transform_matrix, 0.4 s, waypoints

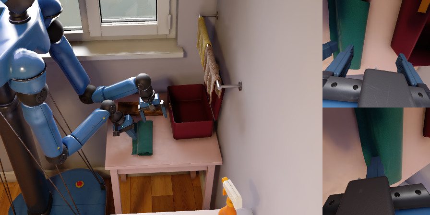R 429 40 33, 50 0 -86, 86 1 50, 0. L 534 75 128, 23 0 -97, 97 0 23, 94. Base. Camera 495 -1392 1468, 4 75 -66, 100 -5 0
right matrix: -0.008 0.864 0.503 0.429 1.000 0.009 0.001 0.040 -0.004 0.503 -0.864 0.033; gripper: 0.000
left matrix: -0.004 0.974 0.228 0.534 1.000 0.005 -0.004 0.075 -0.005 0.228 -0.974 0.128; gripper: 0.094
base: 0.000 0.000 0.000

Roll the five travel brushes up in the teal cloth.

right matrix: -0.008 0.869 0.496 0.429 1.000 0.008 0.003 0.039 -0.001 0.496 -0.869 0.024
